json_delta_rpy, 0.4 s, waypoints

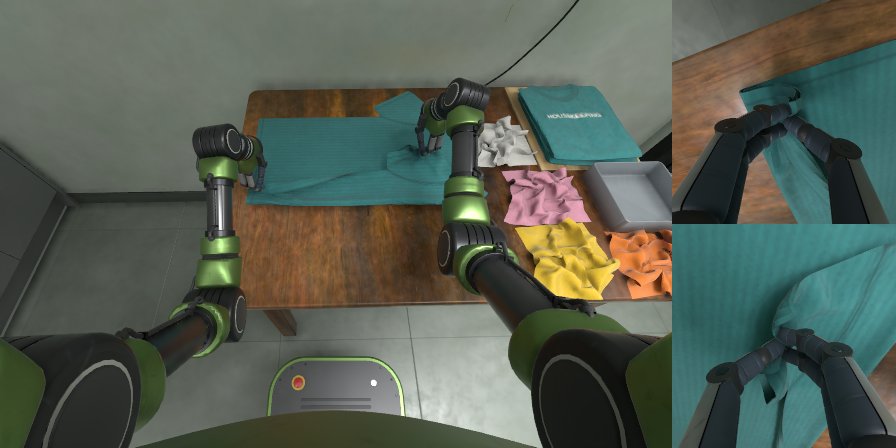R 741 -258 63, 0 0 -100, -92 -39 0, 0, tips 0 -8 144, 12 3 146, -12 3 145. L 627 218 45, 0 0 -100, 93 -37 0, 0, tips 0 8 145, 12 -3 146, -12 -3 146. Base. Head 0 60. Camera 102 0 738, 50 0 -87, 0 -100 0

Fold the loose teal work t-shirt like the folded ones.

{"right": {"position": {"x": 10.6, "y": -0.3, "z": -32.1}, "rotation": {"roll": -0.1, "pitch": -0.3, "yaw": 0.0}, "thumb": {"thumb_x": 0.0, "thumb_y": 26.1, "thumb_z": -16.6}, "index": {"index_x": 0.0, "index_y": -21.5, "index_z": -12.1}, "middle": {"middle_x": 0.0, "middle_y": -19.8, "middle_z": -10.9}}, "left": {"position": {"x": 4.2, "y": -0.3, "z": -13.1}, "rotation": {"roll": 0.0, "pitch": -0.1, "yaw": 0.0}, "thumb": {"thumb_x": 0.0, "thumb_y": -27.7, "thumb_z": -17.2}, "index": {"index_x": 0.0, "index_y": 20.9, "index_z": -12.0}, "middle": {"middle_x": 0.0, "middle_y": 21.5, "middle_z": -12.5}}, "base": {"forward": 0.0, "left": -0.1, "turn_left": 0.0}, "head": {"pan": 0.2, "tilt": 0.0}}
